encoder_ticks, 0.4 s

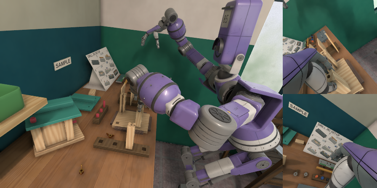R joints 152 54 -69 90 -103 109 -135, 527 -304 366, 0 0 -100, 97 -26 0, 96, tips 15 -12 123, 21 106 124, 4 106 125, -13 107 122. L joints 131 52 -85 93 122 -75 -48, 514 147 137, -1 0 -100, -1 100 0, 23, tips 15 -28 124, 24 -66 125, 6 -67 125, -10 -44 55. Torso joints 309. Base. Camera 472 753 516, 6 -89 -45, -99 -12 11
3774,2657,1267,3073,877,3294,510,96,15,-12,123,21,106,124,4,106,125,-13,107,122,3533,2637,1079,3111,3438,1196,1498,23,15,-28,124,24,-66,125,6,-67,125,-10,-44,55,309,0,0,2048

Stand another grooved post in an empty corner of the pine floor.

3773,2655,1266,3070,876,3293,509,96,15,-12,123,21,106,124,4,106,125,-13,107,122,3502,2641,1076,3116,3423,1218,1485,9,19,-65,106,21,-45,117,5,-48,116,-10,-44,55,308,0,0,2048
